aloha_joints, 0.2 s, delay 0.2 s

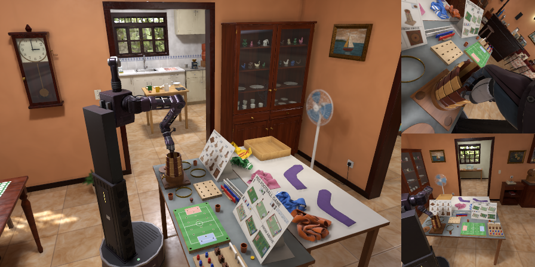R joints 89 19 -146 108 -96 69 24, 340 -181 234, 3 4 -100, -40 -92 -5, 3, tips 14 34 104, 18 51 104, 4 49 102, -9 34 56, -18 33 50. Torso joints 927. Base. Camera -905 -1555 1127, 70 61 -38, 65 -76 -2
[1.550, 0.331, -2.540, 1.880, -1.675, 1.209, 0.411, 0.04, 0.014, 0.034, 0.104, 0.018, 0.051, 0.104, 0.004, 0.049, 0.102, -0.009, 0.034, 0.056, -0.018, 0.033, 0.050, 0.927, 0.000, 0.000, 0.000]

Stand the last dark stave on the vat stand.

[1.533, 0.327, -2.542, 1.861, -1.682, 1.203, 0.408, 0.00, 0.015, 0.049, 0.098, 0.018, 0.043, 0.101, 0.003, 0.044, 0.100, -0.009, 0.034, 0.056, -0.018, 0.033, 0.051, 0.927, 0.000, 0.000, 0.000]
